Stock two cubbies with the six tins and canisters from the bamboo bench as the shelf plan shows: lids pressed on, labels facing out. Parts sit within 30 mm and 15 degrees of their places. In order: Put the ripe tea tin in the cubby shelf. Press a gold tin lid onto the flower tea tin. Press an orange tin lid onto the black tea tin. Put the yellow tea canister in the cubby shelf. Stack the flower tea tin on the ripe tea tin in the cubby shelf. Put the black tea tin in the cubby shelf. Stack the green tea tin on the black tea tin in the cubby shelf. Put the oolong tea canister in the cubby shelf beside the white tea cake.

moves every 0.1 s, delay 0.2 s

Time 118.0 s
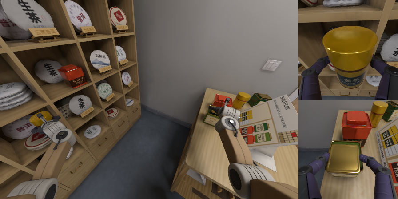C538 R627628384542558570585500448065t500450646i500531646e584601279 L341625350418534545548500588075t500551646i500459646e414608265 E500538

R504503503500499500500
R502501501
hold
R501499499
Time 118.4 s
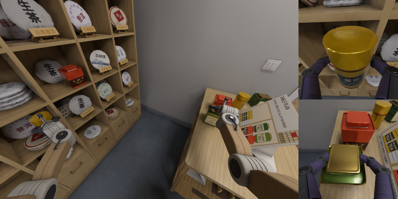C538 R629630387542558570586500449065t500450646i500531646e584598281 L341625350418534545548500588075t500551646i500459646e414608265 E500538

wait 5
R500498498
hold
hold
hold
R499499497
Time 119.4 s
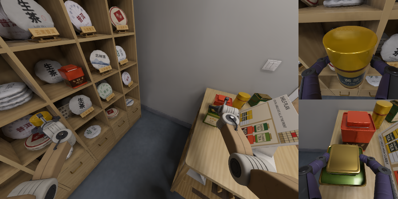C538 R629630387542558570586500449065t500450646i500531646e585598281 L341625350418534545548500588075t500551646i500459646e414608265 E500538

hold
R499499496
R499499496
R499500497501500500500
R500500499
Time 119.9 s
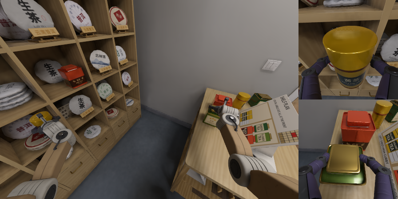C538 R628630386542558570586500449065t500450646i500531646e584599280 L341625350418534545548500588075t500551646i500459646e414608265 E500538

R500502499
R500503499
R500504498
R500503498
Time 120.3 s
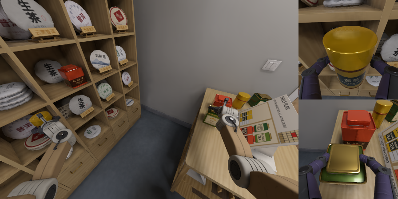C538 R628632387542557571586501449065t500450646i500531646e584600280 L341625350418534545548500588075t500551646i500459646e414608265 E500538

hold
hold
hold
R501500498
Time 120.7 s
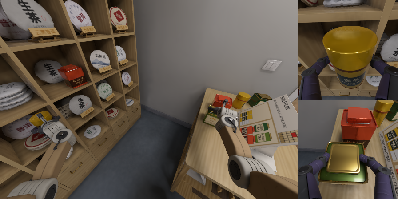C538 R628633386542557571586501449065t500450646i500531646e584600280 L341625350418534545548500588075t500551646i500459646e414608265 E500538

R501503498
R500505499
R500506498
R500508498499500500500
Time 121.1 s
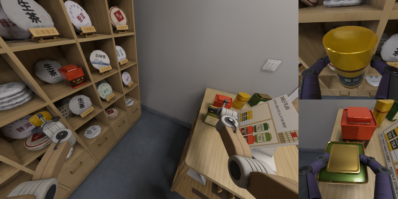C538 R628634387542557571586501449065t500450646i500531646e584600280 L341625350418534545548500588075t500551646i500459646e414608265 E500538

R500510498
R500511498
R500512498 Lt500467496i500543486
R500513498t500534494i500460484
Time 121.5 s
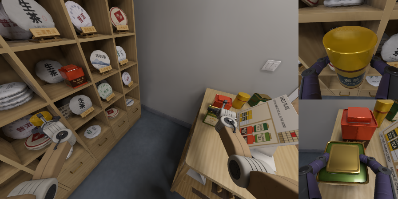C538 R629634387543556571586500448065t500450646i500531645e584599281 L341626351418534545548500588075t500551646i500459646e415608266 E500538

hold
hold
R501508497
R501503497
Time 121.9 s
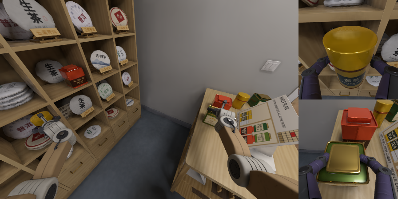C538 R629634388543555571586500448065t500451646i500532645e585599282 L342626351418534545548500588075t500551646i500459646e415607267 E500538

R501503497
R501503497
hold
hold
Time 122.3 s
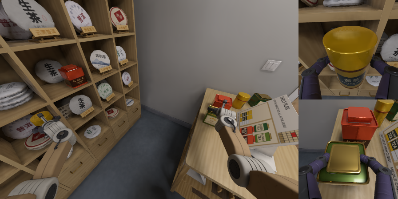C538 R628634387542557571586500449065t500451646i500532645e584599281 L341625351418534545548500588075t500551646i500459646e414608266 E500538

R501500497500500500500
R501497497501500500500t500525497i500468490
R501497498t500508500i500488498
R500497499t500499500i500501500
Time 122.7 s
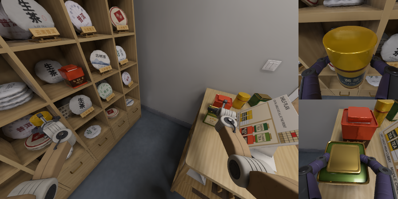C538 R628634387542556571586500449065t500451646i500532646e584600280 L341625350418534545548500588075t500551646i500459646e414608265 E500538

R499497499t500497500i500503500
R499497499t500495500i500504500
R498498500t500495500i500513500
Rt500499500i500514500
